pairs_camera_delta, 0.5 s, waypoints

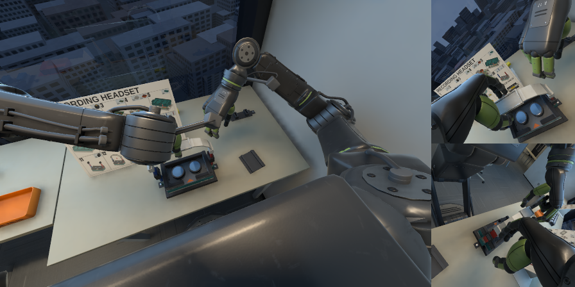R 17 -49 514, -1 53 85, -66 64 -40, 41, tips 14 19 125, 24 75 126, 7 75 125, -10 40 66, -21 39 60. L -111 5 442, 2 52 86, 34 80 -49, 43, tips 15 -17 124, 24 -76 125, 6 -76 125, -10 -41 62, -22 -41 54. Base. Head -20 58. Camera 622, 0 -53 -85

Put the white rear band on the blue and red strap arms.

R: position x=+0 y=+0 z=+0 grip=+1 thumb thumb_x=+0 thumb_y=+0 thumb_z=+0 index index_x=+0 index_y=+0 index_z=+0 ring ring_x=+0 ring_y=+0 ring_z=-1 little little_x=+0 little_y=+0 little_z=+0 | L: position x=+1 y=-7 z=-12 grip=+1 thumb thumb_x=+0 thumb_y=+0 thumb_z=+0 index index_x=+0 index_y=+0 index_z=+0 middle middle_x=+0 middle_y=+0 middle_z=+0 ring ring_x=+0 ring_y=+0 ring_z=+4 little little_x=+1 little_y=+2 little_z=+4 | base forward=+0 left=+0 turn_left=+0.0
